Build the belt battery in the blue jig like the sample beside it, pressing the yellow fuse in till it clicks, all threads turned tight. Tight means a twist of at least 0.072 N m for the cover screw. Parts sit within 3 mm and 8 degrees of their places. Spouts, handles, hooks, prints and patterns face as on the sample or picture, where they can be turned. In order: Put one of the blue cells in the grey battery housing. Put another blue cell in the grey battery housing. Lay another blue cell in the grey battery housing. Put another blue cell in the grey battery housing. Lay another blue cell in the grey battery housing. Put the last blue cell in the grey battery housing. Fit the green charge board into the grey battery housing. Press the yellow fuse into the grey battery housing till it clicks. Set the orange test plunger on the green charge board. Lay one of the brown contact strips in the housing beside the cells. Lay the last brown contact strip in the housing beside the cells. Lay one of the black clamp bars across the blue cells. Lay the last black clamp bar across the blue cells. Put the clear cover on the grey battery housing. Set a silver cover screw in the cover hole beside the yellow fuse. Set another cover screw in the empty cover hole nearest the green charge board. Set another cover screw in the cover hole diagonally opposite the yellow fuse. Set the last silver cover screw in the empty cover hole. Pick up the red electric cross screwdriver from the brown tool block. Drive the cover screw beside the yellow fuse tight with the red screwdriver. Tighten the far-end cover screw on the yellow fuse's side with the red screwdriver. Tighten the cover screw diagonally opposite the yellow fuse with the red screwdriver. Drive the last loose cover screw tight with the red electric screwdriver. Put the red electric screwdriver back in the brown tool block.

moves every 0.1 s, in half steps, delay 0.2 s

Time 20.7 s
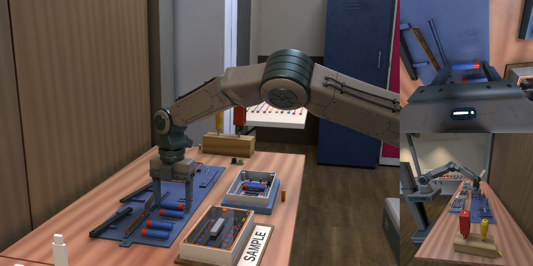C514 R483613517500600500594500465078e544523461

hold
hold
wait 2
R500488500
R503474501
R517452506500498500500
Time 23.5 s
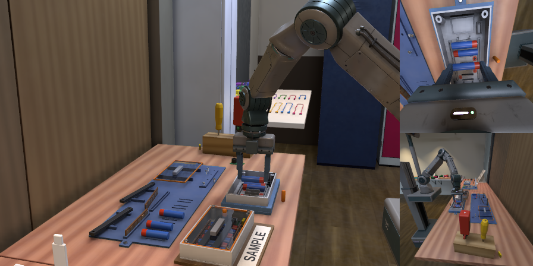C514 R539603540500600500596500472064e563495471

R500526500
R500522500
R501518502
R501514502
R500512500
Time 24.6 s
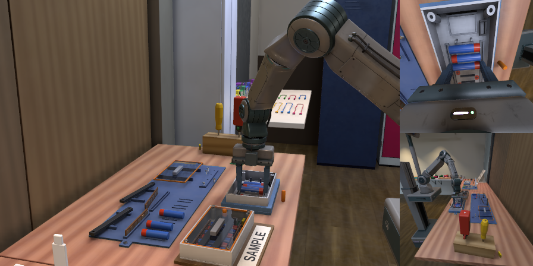C514 R539611540500600500596500472064e561498474

R500500500e495504496
hold
hold
hold
hold
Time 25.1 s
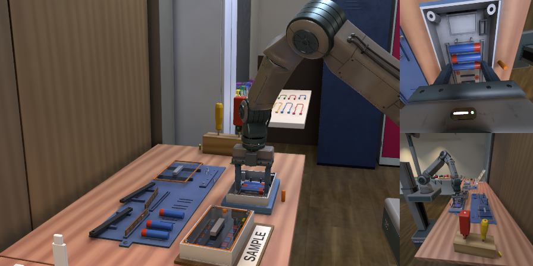C514 R539611540500600500596500472070e560499473

R500488500
R499474498
R490456494
R476444486
R453454469
R431470454499502498500
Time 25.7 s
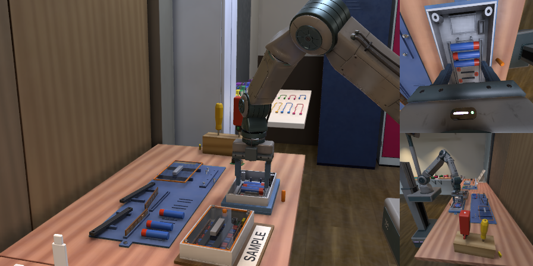C514 R538606540500600500596500472070e562496471

R418484447
R416492448500502500508
R416498448
R415500446500502500500
R415502446e474534466
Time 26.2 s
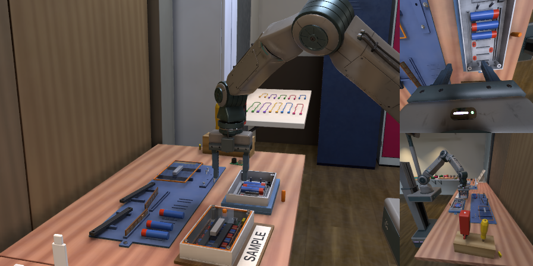C514 R518598526500600500596500471078e558498460

R416502448501502502500
R416506448
R418510447
R426518454500502500500
R439524461
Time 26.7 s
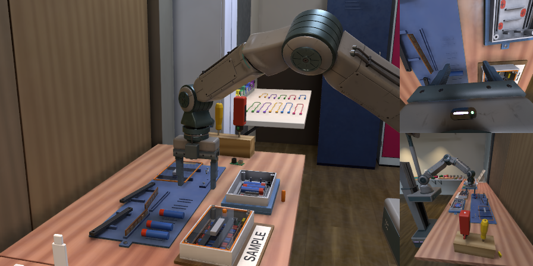C514 R495599512500600501595500470078e551508453

R461524476
R483522489
hold
R500504500
R500500500
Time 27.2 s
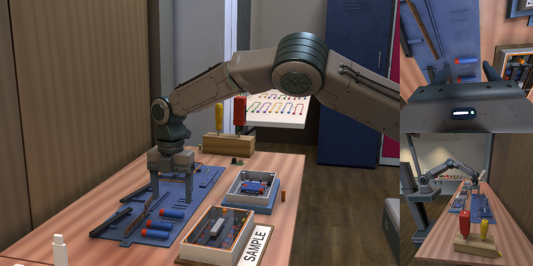C514 R483604504501600501595500469078e547515452

hold
hold
R500506500
R500516500
R500528500
R500534500
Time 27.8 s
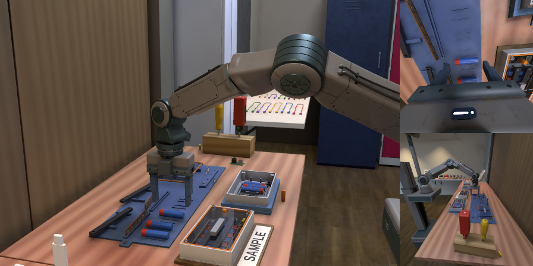C514 R483606504500600501595500469078e547516452

R501530502
R500520500
R500508500
hold
R501500502500502500476
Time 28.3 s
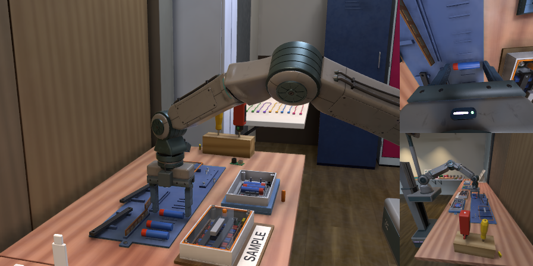C514 R483613504500600501595500469078e546519453

hold
hold
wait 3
R500488500
R503474501
R517452509500498500500e515470494
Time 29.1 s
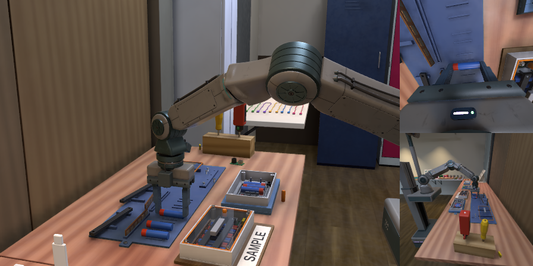C514 R483613504501600501595500468064e546519453

R536440519e523454496
R560446533500498500500e530444501
R579464543500498500500e533444507
R589480549e532450512
R593490551500498500500e530456517
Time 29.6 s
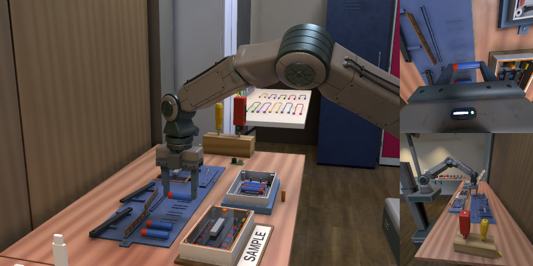C514 R493600510500600501595500469064e552507453

R593496551e528462521
R593500551499498498500
R592502550
R592504550
R585508546500498500500
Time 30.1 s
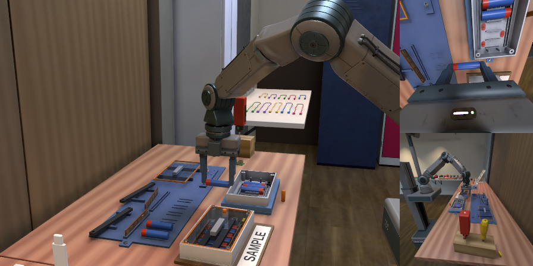C514 R516598522500600500596500471064e559498458

R572512540
R550516527
R527514515
R510510506
R503504501
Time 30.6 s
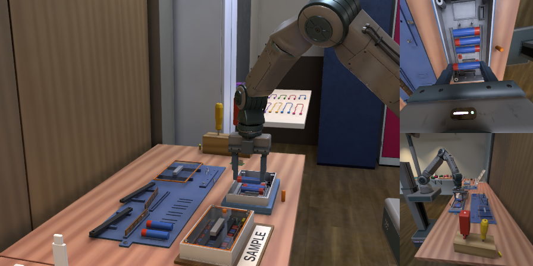C514 R537602534500600500596500472064e564493467

hold
hold
R499504498
R499510498502498499500
R500520500
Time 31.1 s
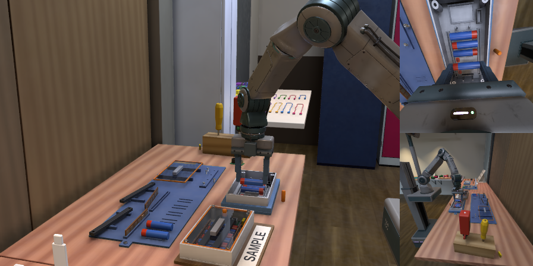C514 R538603534500600500596500472064e564493467

R500528500500500500500
R501528502
R500522500
R500516500
R502514499
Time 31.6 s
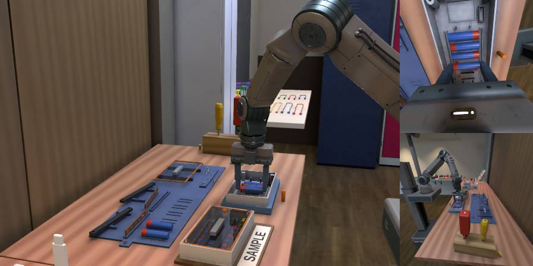C514 R538609534500600501596500472064e562496469

R500512500
R500514500
hold
hold
R500506500e495506496
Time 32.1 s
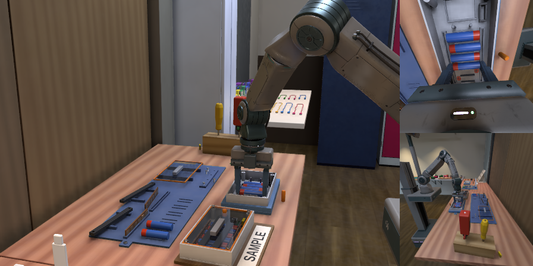C514 R538611534500600501596500472064e561497470

R499502498500500500510
R499500498500500500506
R500500500
hold
hold
hold
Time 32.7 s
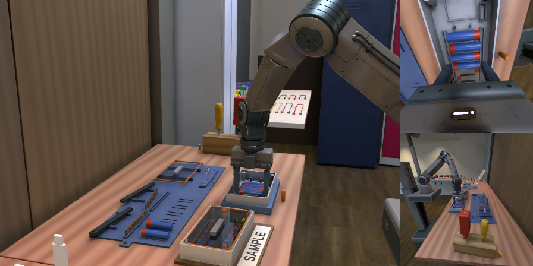C514 R538611534500600501596500472070e560498469

R500486500
R499472498
R489454488
R472442474
R450452455
R433472437
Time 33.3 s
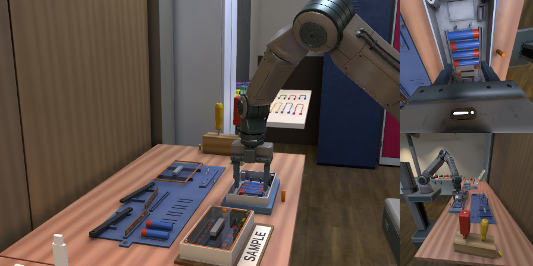C514 R536604533500600501596500472070e563493464

R423488431
R422496429500500500508
R422500429e481522453
R422500426e479526454
R421500427
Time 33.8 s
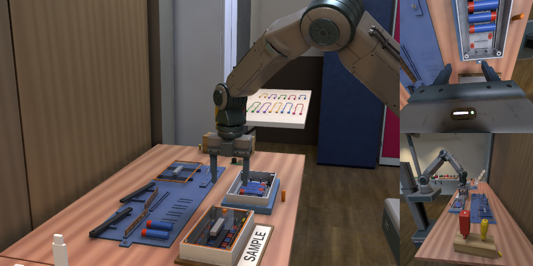C514 R519598517500600501596500472078e562494454

R422500429
R423500428
R423502428
R422506429
R423508431
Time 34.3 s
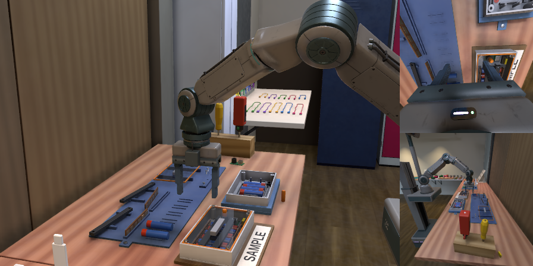C514 R497598497500600501596500472078e556502443

R430516436
R439524444
R460526465
R481524486
R495514496e494514494
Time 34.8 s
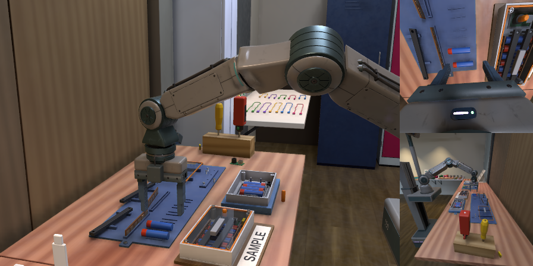C514 R477601479501600501596500472078e550514438

hold
hold
hold
hold
hold
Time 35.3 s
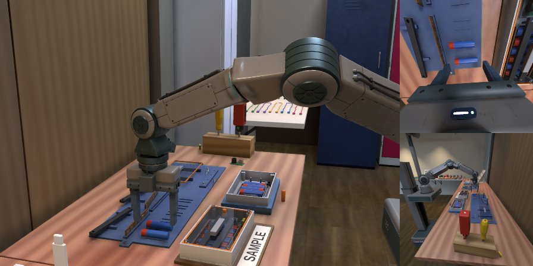C514 R475605477500600501596500472078e548517437

R498506501
R498516501
R498528501
R500532500
R500528500
R500520500500498500500
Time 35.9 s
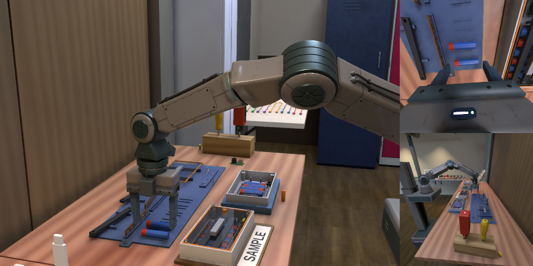C514 R475609477500600501596500472078e547520438

R500510500
hold
hold
R500500500500500500476
hold
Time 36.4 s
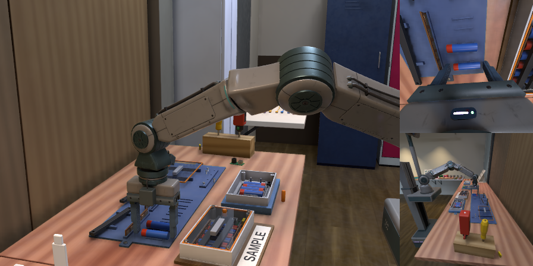C514 R475613477500600501596500473078e546521438

hold
hold
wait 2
R500486500
R503472501500496500500
R511458508500476500500
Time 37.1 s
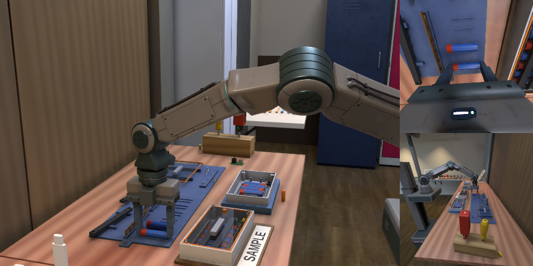C514 R474612477500600501596500473064e547521438

R518452515500454500500
R523458521500440500500
R527470524499434498500
R534480529499432498500e519462522
R539482533499432498500e521462521
